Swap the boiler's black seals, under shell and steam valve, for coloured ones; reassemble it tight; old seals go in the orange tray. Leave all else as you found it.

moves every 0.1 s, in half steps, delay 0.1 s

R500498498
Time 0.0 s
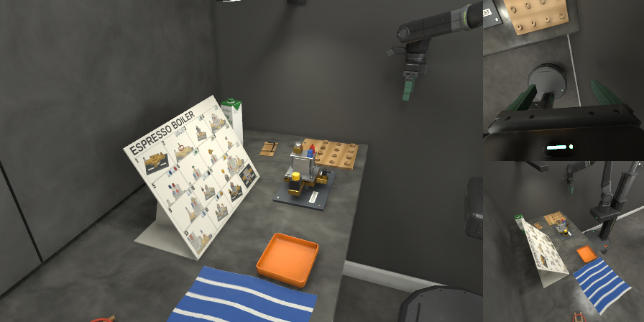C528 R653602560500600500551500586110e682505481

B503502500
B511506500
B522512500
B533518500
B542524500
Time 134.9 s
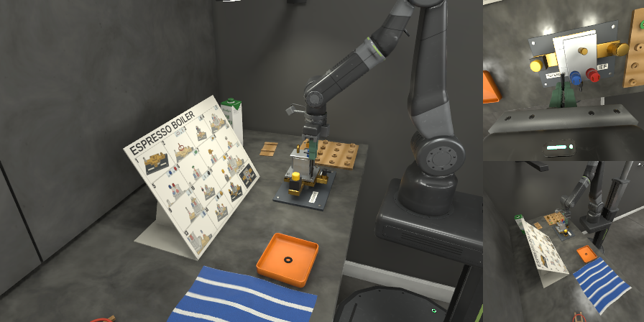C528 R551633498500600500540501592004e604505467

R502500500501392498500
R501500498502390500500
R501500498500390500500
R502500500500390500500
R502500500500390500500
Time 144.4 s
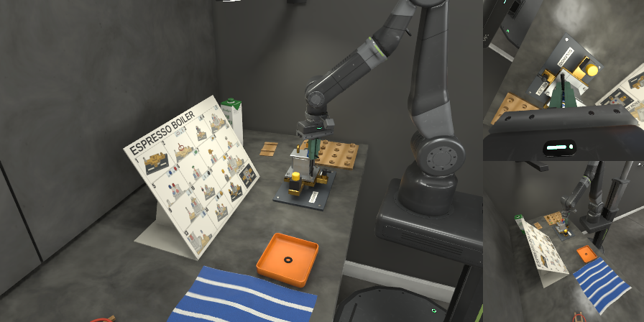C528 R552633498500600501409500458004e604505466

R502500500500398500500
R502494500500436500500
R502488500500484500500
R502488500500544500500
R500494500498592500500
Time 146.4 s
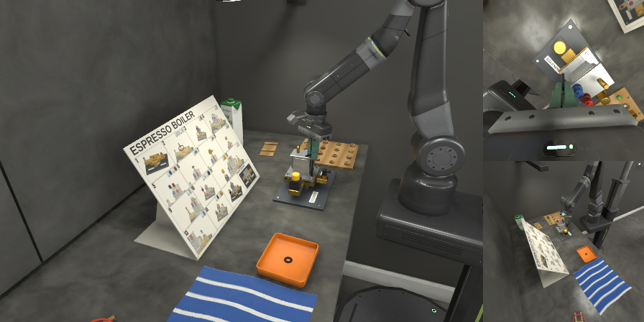C528 R551633498501600500451500587004e604505466

R502500500500402500500
R502500500500382500500
R502500500500382500500
R502500500500382500500
R502500500500382500500
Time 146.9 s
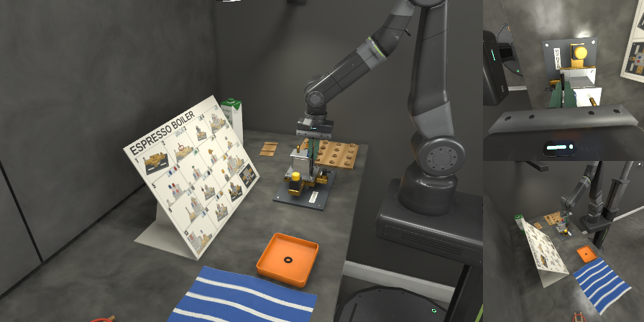C528 R552633498500600500404500527004e604505466

R502500500500382500500
R502500500500382500500
R502500501500382500500
R502500501500390500500
R502496500500430500500
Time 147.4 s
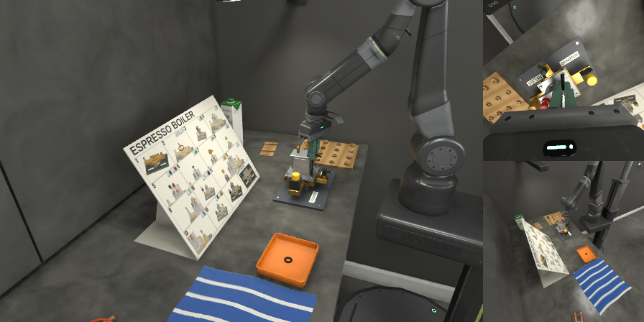C528 R552633498500600501431500427004e604505466

R502492500500472500500
R500480500
R500468500500508500500
R500444500500548500500
R502426500500592500500
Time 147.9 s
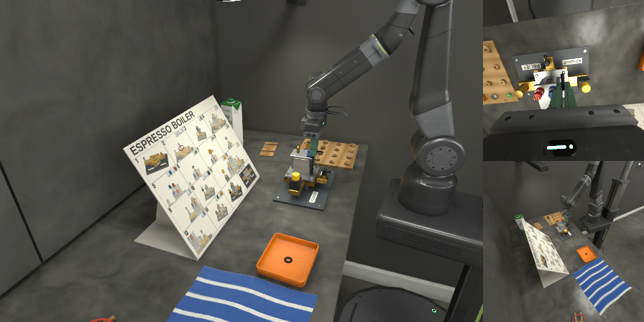C528 R552629498499600501455500410004e608504465

R502414500500614500500
R502416501500616500500
R497430515500614500500
R493448532500612500500
R488472556498614499500
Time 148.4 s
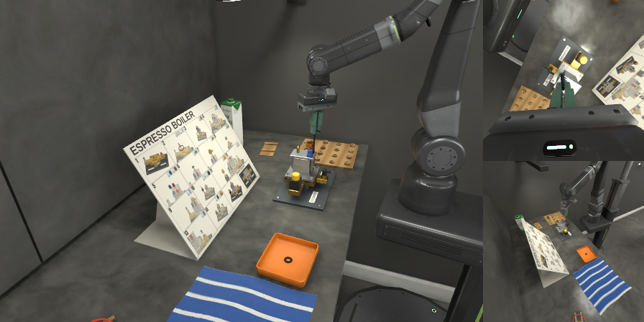C528 R552609499500600501401500485004e622502462

R484490573500618500500
R480502583500620500500
R482506580500618500500
R488520562500614500500
R493540541502612500500
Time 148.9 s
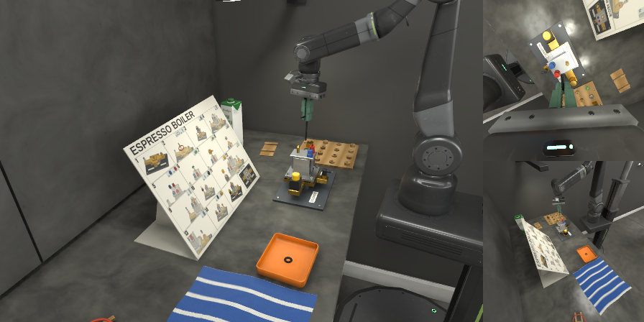C528 R548606517500600499440501580004e612503468

R496562519502614500500
R499578504500614500500
R500576498500606500500
R501562498500588500500
R501536498500552500500
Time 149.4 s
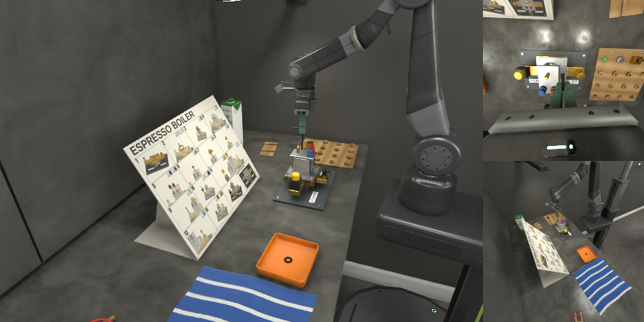C528 R546622523501600499537500593004e601507475

R502512500
hold
hold
hold
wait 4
R496500501500534502500
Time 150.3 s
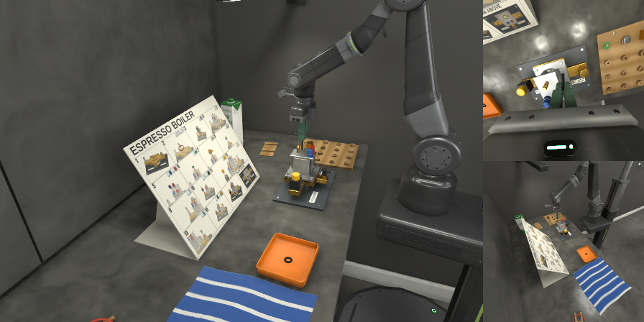C528 R546627523501600499557500582004e598508477

R491500504500568502500
R489502507500588500500
R487502507500596500500
R485502507500600500500
R487502505500600500500
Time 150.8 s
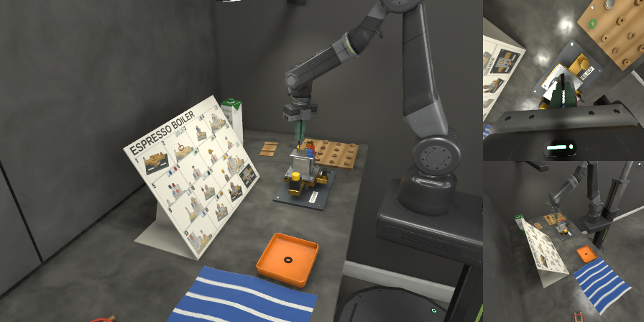C528 R543627525500600499596500527004e596508478

R491506504500600500500
R493508504500600502500
R495510503500600502500
R498512500500594500500
R502514500500570500500
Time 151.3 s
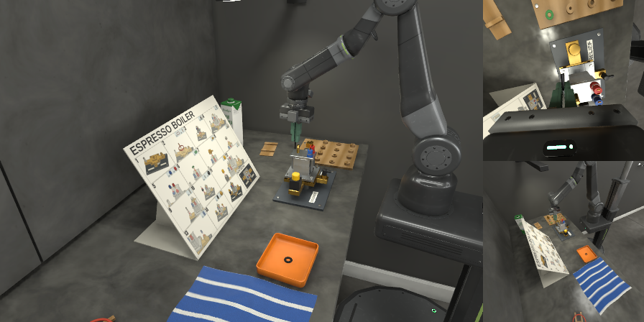C528 R541630526499600500575500434004e593510479

R502514500500544500500
R502512500500520500500
R501510498500506500500
R501506498
R501504498
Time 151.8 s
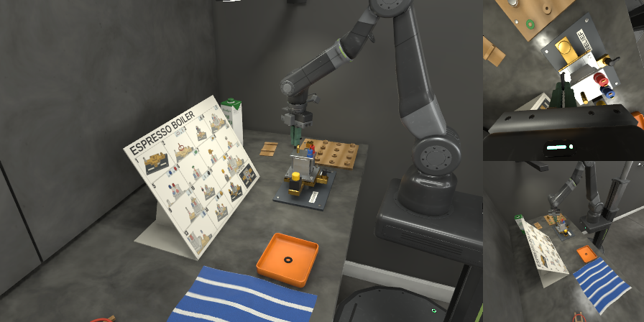C528 R541633526499600500560500420004e591511480

R502502500
hold
R502500500
hold
R502500500500494500500
R502500500500454500500
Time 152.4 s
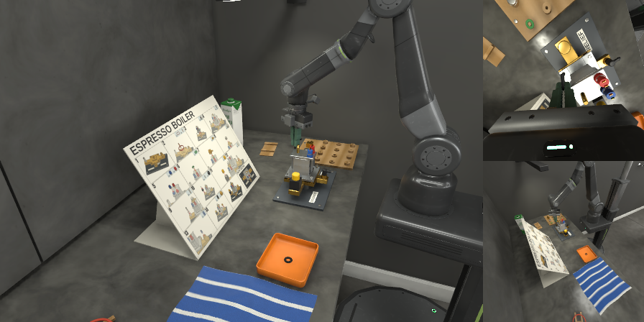C528 R541634526499600500560500420004e591511481

R502500500500412500500
R500500500500392500500
R500500500502388500500
R500500498502388500500
R502500500500388500500
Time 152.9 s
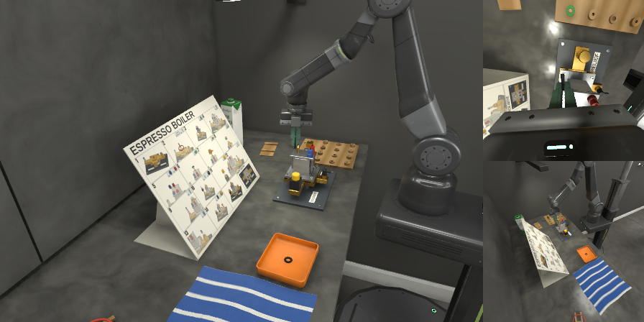C528 R541634526500600500600500491004e590511481

R502500500500388500500
R502500500500388500500
R500500498502386500500
R500500498502386500500
R501500498500388500500
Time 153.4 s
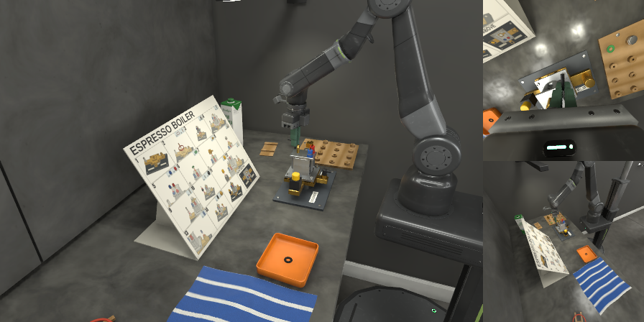C528 R540633526500600500558500581004e590511481

R502500500500388500500
R502500500500388500500
R501500498500388500500
R501500498500388500500
R501500498500386500500
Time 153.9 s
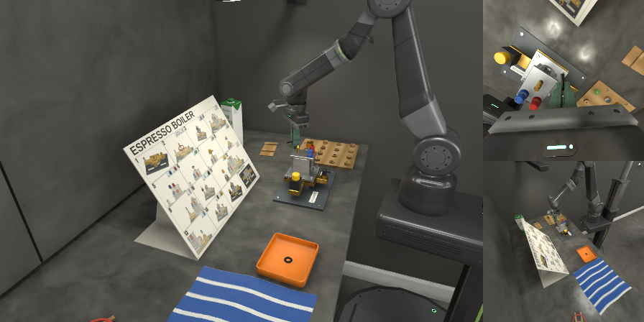C528 R540633526501600500460500592004e590511481

R501500498500386500500
R502500500500388502500
R502500500500388502500
R502500500500388500500
R502500500502388500500
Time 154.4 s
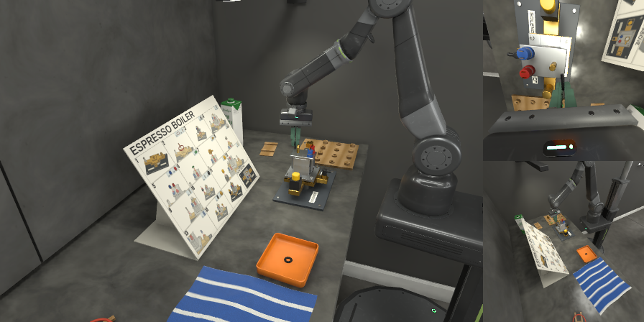C528 R541633525500600500401500512004e590511480

R502500500500388500500
R502500500500386502500
R502500500500394502500
R502494500500434500500
R502488500500484500500
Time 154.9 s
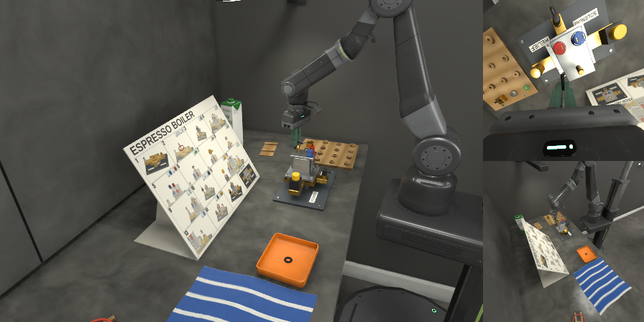C528 R541633525499600501435500424004e591511480

R502486500500544500500
R501492498500594500500
R500498498500616500500
R500500498500620500500
R500500500500620500500
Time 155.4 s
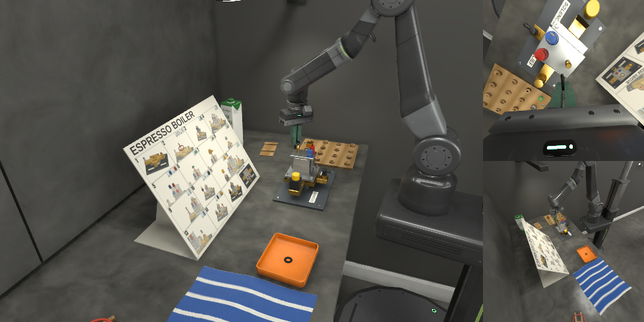C528 R541632525500600500403500478004e592510480

R502498500500620500500
R502498500500620500500
R500498500500620500500
R500500500500620500500
R500500500500620500500
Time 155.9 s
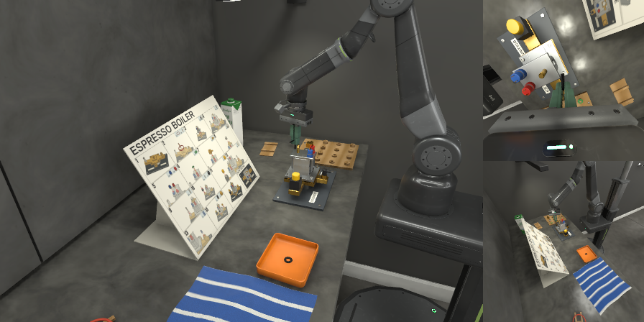C528 R540632526500600500436500577004e591511480

R502498500500620500500
R502498500500620500500
R502498500500620500500
R502498500500622500500
R502498500500622500500
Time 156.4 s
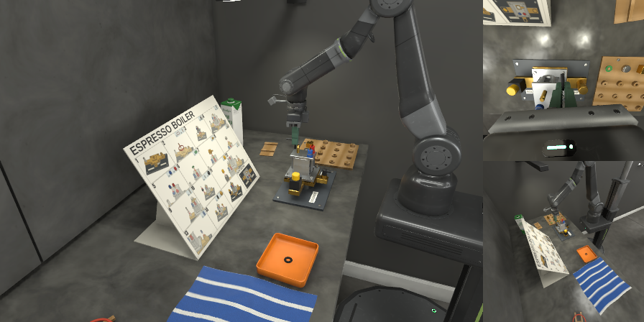C528 R540632526501600500540500591004e591511480

R502500500500620502500
R502500500500620502500
R502498500500620500500
R502498500498620500500
R502498500500620500500
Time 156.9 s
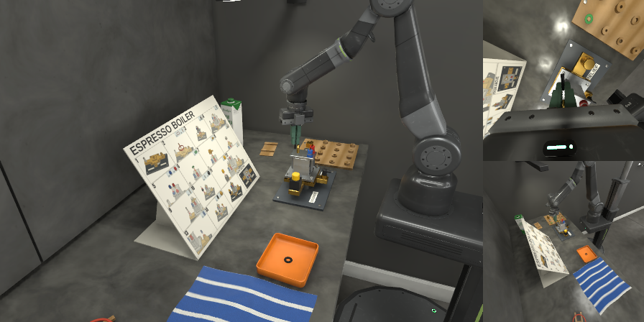C528 R541632526500600500600500505004e591511480

R504498499500622500500
R503498497500620500500
R504500499500620502500
R502502500500612500500
R501504498500572500500
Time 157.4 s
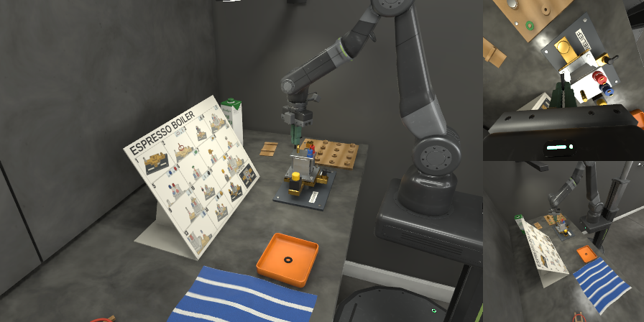C528 R541632526499600500549500413004e592510480

R501506498
R502506500
R502506500500500500500
R502504500500502500500
hold
